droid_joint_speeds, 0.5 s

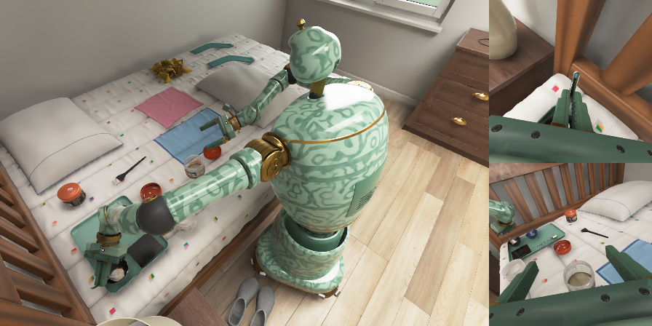R joints 105 6 -108 105 9 -37 -80, 502 213 211, 35 88 -32, 93 -37 0, 110. L joints 9 95 -31 79 86 -94 -19, 279 780 99, -48 62 -62, 79 62 0, 7. Torso joints 126. Base. Camera -158 587 923, 48 -44 -76, -65 -76 2

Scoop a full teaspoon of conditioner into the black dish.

[0.00, 0.00, 0.00, 0.00, 0.00, 0.00, 0.00, 0.00, 0.06, 0.10, -0.17, -0.07, 0.21, 0.45, -0.38, 1.00, 0.000, 0.000, 0.000, 0.000]
